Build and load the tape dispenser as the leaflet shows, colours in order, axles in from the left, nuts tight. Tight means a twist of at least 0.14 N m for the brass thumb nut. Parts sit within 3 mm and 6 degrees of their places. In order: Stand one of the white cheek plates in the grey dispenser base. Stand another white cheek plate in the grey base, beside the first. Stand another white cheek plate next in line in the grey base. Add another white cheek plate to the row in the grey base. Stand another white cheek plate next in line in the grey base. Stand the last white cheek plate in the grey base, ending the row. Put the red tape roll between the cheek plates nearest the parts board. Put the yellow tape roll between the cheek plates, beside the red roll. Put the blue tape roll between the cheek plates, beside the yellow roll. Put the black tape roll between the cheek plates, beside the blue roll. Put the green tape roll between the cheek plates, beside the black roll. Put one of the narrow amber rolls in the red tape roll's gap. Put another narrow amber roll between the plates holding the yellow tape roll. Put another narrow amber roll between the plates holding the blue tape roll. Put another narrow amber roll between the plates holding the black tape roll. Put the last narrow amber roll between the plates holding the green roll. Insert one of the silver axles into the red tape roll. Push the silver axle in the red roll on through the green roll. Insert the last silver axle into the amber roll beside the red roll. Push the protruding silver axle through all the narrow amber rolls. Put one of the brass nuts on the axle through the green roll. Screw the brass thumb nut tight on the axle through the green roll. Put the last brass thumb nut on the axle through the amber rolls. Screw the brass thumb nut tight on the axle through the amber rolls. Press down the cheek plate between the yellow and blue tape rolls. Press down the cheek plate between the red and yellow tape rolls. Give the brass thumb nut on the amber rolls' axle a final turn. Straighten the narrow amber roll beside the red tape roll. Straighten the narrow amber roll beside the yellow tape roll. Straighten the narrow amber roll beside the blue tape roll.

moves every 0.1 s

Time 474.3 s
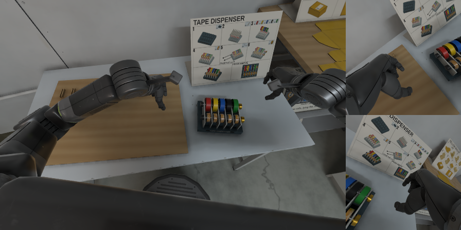C560 R589612342501598519508480598032t515514624i515579625m507544574r490540566l478539559e632575244 L493613331522597491492492401032t515486624i515421625m506456574r490460567l479461559e409598297 E507558

hold
hold
hold
hold
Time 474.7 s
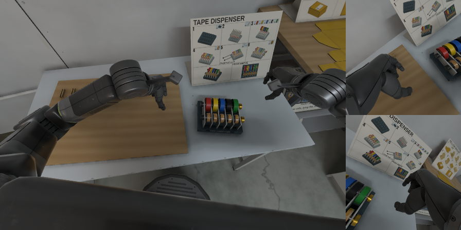C560 R589612342501598519508481598032t515514624i515579625m507544574r490540566l478539559e632575244 L493613331522597491492492401032t515486624i515421625m506456574r490460567l479461559e409598297 E507558

done
